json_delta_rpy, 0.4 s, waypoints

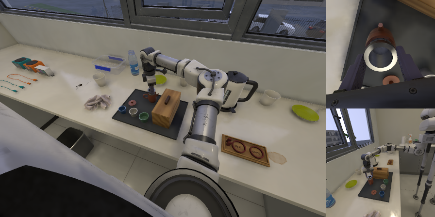R 732 369 109, 1 0 -100, -76 -65 -1, 50. Base. Camera 240 35 600, 59 30 -75, 45 -89 0

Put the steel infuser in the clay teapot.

{"arm": {"position": {"x": 0.3, "y": 0.1, "z": -17.7}, "grip": 0.37}}
